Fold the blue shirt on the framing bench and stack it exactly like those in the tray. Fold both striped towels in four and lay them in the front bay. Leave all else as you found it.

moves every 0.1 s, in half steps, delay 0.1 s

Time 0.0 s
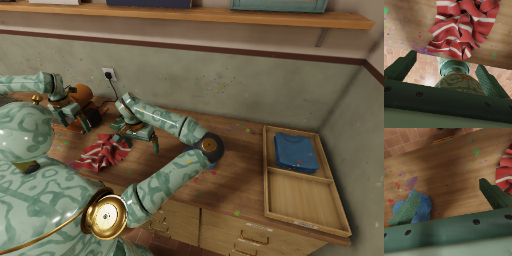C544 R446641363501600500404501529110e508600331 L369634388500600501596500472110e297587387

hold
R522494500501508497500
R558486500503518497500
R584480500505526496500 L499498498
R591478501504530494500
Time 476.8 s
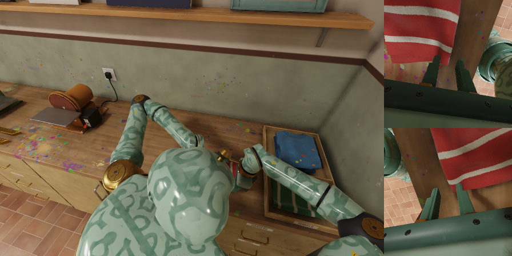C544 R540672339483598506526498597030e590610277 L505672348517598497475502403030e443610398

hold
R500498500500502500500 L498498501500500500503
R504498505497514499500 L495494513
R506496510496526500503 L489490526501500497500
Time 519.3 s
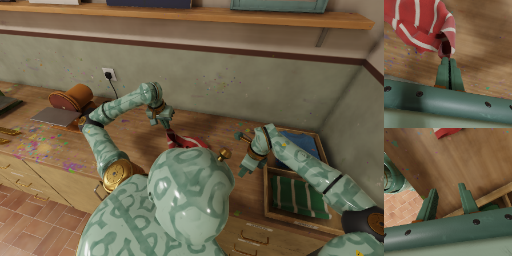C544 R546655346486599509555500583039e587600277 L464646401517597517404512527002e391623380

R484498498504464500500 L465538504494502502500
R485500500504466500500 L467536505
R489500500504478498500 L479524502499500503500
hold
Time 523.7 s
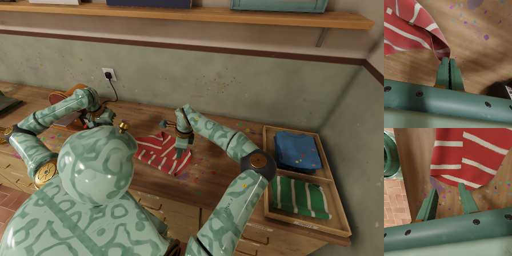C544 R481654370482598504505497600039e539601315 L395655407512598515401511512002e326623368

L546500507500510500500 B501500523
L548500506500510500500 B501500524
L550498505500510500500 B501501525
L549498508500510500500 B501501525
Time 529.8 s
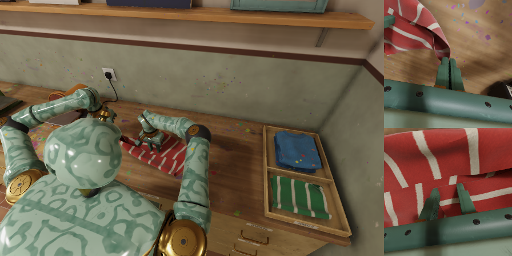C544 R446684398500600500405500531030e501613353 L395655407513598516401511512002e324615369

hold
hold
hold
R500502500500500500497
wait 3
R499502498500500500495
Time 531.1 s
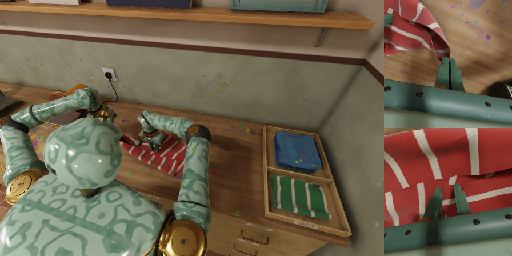C544 R446684398500600500405500531022e501613353 L395655407513598516401511512002e324615369

hold
hold
R499502498500500500496
hold
hold
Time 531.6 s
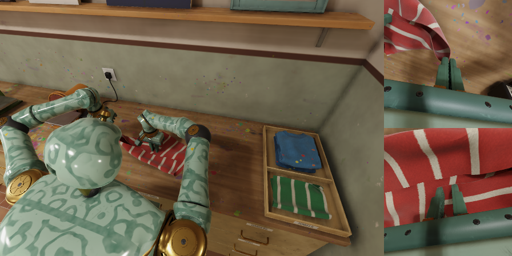C544 R446684398500600500405500531015e501613353 L395655407513598516401511512002e324615369

hold
R499502498500498500495
hold
hold
hold
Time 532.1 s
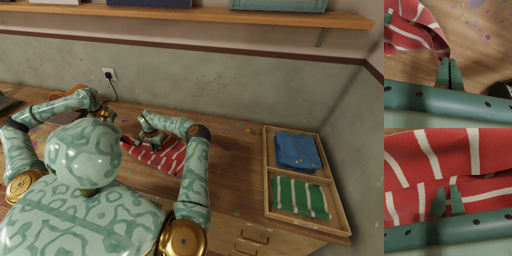C544 R446684398500600500405500531011e501613353 L395655407513598516401511512002e324615369

R500502500498500501497
R500502500498500501506
hold
R499502498
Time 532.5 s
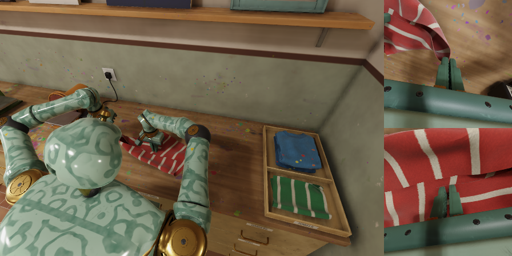C544 R446684398500600500405500531007e501613353 L395655407513598516401511512002e324615369

R499502498500500500497
hold
R499502498500500500507
hold
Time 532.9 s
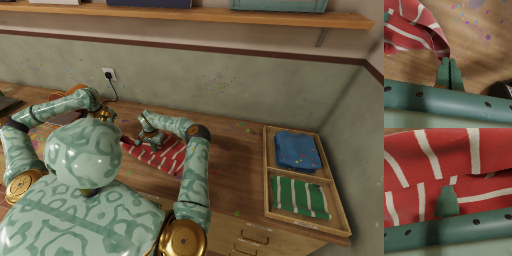C544 R446684398500600500405500531002e501613353 L395655407513598516401511512002e324615369

hold
hold
R499502498500500500495
hold
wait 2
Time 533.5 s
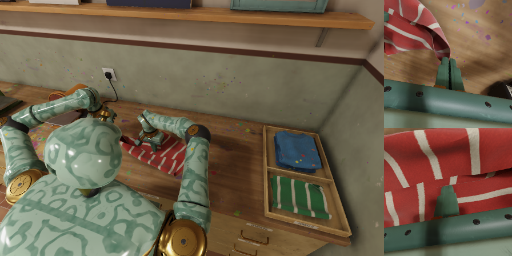C544 R446684398500600500405500531000e501613353 L395655407513598516401511512002e324615369

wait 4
R498488501500500500510
R494474502500500500527
R490476502
R486488503500500500519
R483496507
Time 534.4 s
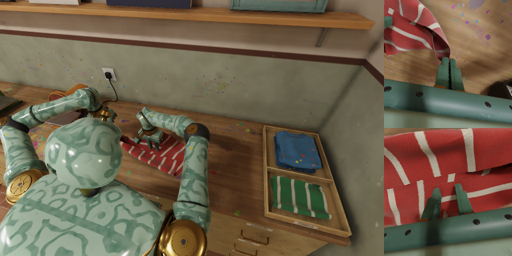C544 R445680398500600500405500531027e500611353 L395655407513598516401511512002e324615369

R485500506
R490506502
R496510500
R500512500
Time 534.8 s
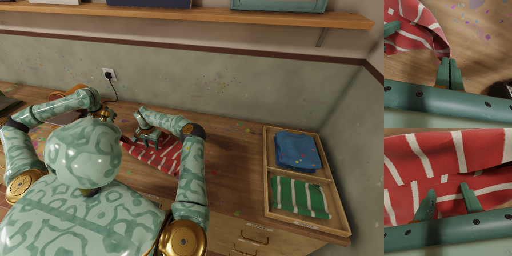C544 R442680399500600500405500531046e496612354 L395655407513598516401511512002e324615369

R500514500
R500514500
R499512498
R501508497
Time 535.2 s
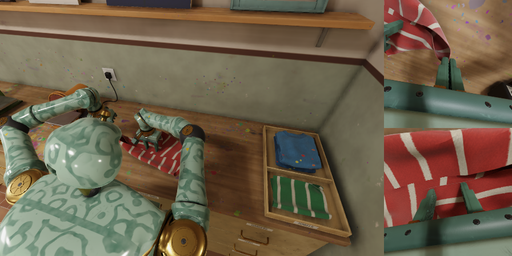C544 R442683399500600500405500531046e496614354 L395655407513598516401511512002e324615369

hold
hold
R499506498500500500495
R497506499500500500490
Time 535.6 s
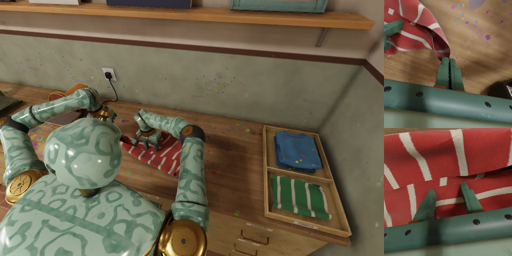C544 R442684399500600500405500531044e496614354 L395655407513598516401511512002e324615369

R496506500
R496506500500500500497
R496506500
R496506500501500502495
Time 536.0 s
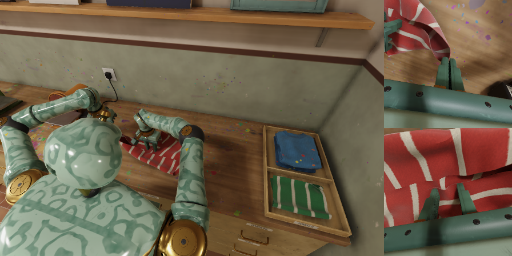C544 R442684400501600500405501531034e495614354 L395655407513598516401511512002e324615369

R494506500
R494506500498498501496
R494506500
R496506500500500500495
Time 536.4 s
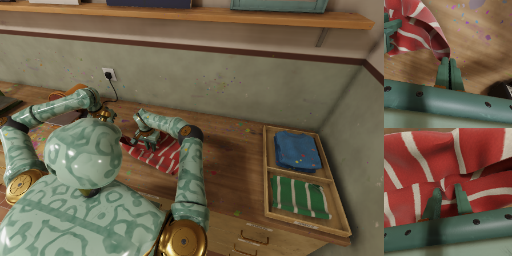C544 R441683400500600500405500531026e494614354 L395655407513598516401511512002e324615369

R496506502
R496506502
hold
hold
